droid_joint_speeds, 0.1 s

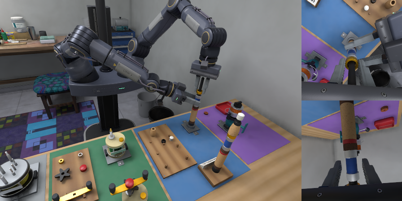R joints -22 75 26 72 -48 -11 -3, 540 342 175, 35 87 -34, -93 37 0, 42. L joints 14 33 10 71 -27 75 129, 544 349 230, 0 0 -100, -78 -62 0, 26. Torso joints 495. Base. Camera 1049 -100 583, -77 32 -56, 35 93 6

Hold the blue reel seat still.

[0.00, 0.00, 0.00, 0.00, 0.00, 0.00, 0.00, 0.98, -0.04, -0.01, -0.02, 0.04, -0.05, -0.03, 0.05, 0.99, 0.000, 0.000, 0.000, 0.00]
